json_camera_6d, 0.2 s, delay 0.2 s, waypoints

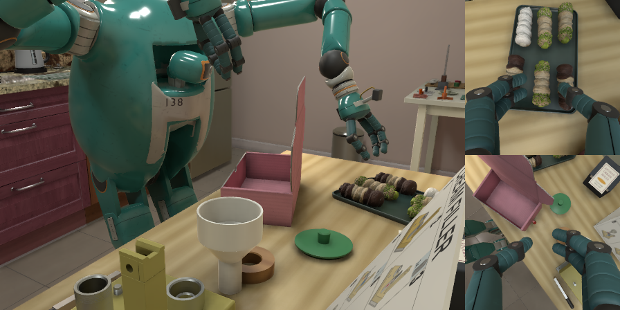R -13 -150 708, 36 83 43, 42 27 -87, 28, tips 0 -23 145, 12 22 146, -12 22 146. L 337 -9 1009, 36 92 -14, -75 20 -63, 44, tips 0 31 145, 12 -30 146, -12 -30 146. Base. Camera 403, 0 -95 -30
{"right": {"position": [-0.013, -0.150, 0.708], "rotation": [0.831, -0.496, 0.250, 0.420, 0.268, -0.867], "gripper": 0.028, "thumb": [0.000, -0.023, 0.145], "index": [0.012, 0.022, 0.146], "middle": [-0.012, 0.022, 0.146]}, "left": {"position": [0.337, -0.009, 1.009], "rotation": [0.557, -0.334, -0.761, -0.748, 0.197, -0.634], "gripper": 0.044, "thumb": [0.000, 0.031, 0.145], "index": [0.012, -0.030, 0.146], "middle": [-0.012, -0.030, 0.146]}, "base": [0.000, 0.000, 0.000]}

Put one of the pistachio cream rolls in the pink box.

{"right": {"position": [-0.012, -0.150, 0.709], "rotation": [0.828, -0.504, 0.248, 0.421, 0.264, -0.868], "gripper": 0.028, "thumb": [0.000, -0.024, 0.145], "index": [0.012, 0.022, 0.147], "middle": [-0.012, 0.022, 0.147]}, "left": {"position": [0.342, 0.026, 1.014], "rotation": [0.555, -0.338, -0.760, -0.748, 0.196, -0.634], "gripper": 0.044, "thumb": [0.000, 0.032, 0.145], "index": [0.012, -0.030, 0.146], "middle": [-0.012, -0.030, 0.146]}, "base": [0.000, 0.000, 0.001]}
